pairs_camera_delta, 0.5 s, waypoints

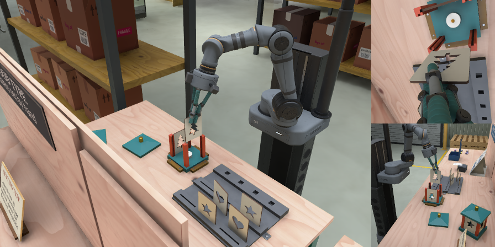R 27 -15 1269, -27 91 32, 35 -21 91, 9. Base. Camera 914, -3 -84 -54

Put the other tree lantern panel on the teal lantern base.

position x=+3 y=+50 z=+30 rotation rx=-0.1 ry=-0.7 rz=-0.5 grip=-9 | base forward=+0 left=+0 turn_left=+0.0
